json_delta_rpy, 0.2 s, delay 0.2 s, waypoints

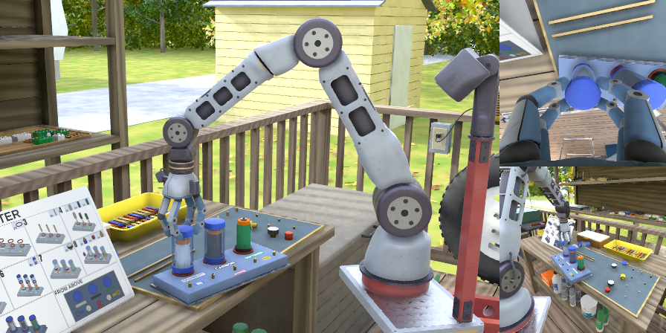R 812 -151 155, 0 0 -100, -77 -63 -1, 38, tips 19 -27 147, 18 28 146, -18 27 146, -18 -27 146. Base. Camera 914 1265 670, -18 -95 -24, -98 18 1

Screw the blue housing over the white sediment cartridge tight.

{"arm": {"position": {"x": -0.2, "y": 0.2, "z": 0.4}, "rotation": {"roll": 0.0, "pitch": 0.0, "yaw": -42.1}, "grip": 0.32, "thumb": {"thumb_x": 0.0, "thumb_y": -1.0, "thumb_z": 0.0}, "index": {"index_x": 0.0, "index_y": 1.0, "index_z": 0.0}, "middle": {"middle_x": 0.0, "middle_y": 1.0, "middle_z": 0.0}, "ring": {"ring_x": 0.0, "ring_y": -1.0, "ring_z": 0.0}}, "base": {"forward": 0.0, "left": 0.0, "turn_left": -0.1}}
